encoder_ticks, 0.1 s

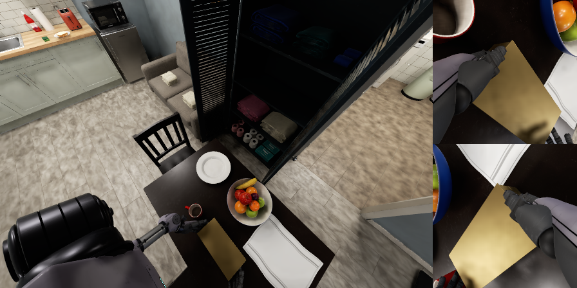R joints -39 2 89 76 -39 28, 133 -100 125, 23 96 -18, 49 -27 -83, 32, tips 55 104 75, 30 144 95, 5 157 98, -20 147 95, -44 120 88. L joints -34 2 88 68 -47 30, 150 90 125, 6 -98 -18, -53 -19 82, 31, tips 55 -104 74, 30 -144 97, 5 -155 99, -20 -145 97, -44 -122 85. Torso joints 721. Base. Camera 209 48 1070, 38 37 -85, 70 -71 0
1602,2074,3059,2910,1609,2370,32,55,104,75,30,144,95,5,157,98,-20,147,95,-44,120,88,1660,2070,3049,2819,1509,2388,31,55,-104,74,30,-144,97,5,-155,99,-20,-145,97,-44,-122,85,721,0,0,2048

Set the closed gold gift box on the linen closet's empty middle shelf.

1607,2065,3054,2911,1600,2368,30,55,104,75,31,143,96,5,154,102,-20,145,98,-44,122,85,1664,2060,3041,2823,1498,2382,30,55,-104,74,30,-143,97,5,-153,102,-20,-145,96,-44,-122,86,720,0,0,2048
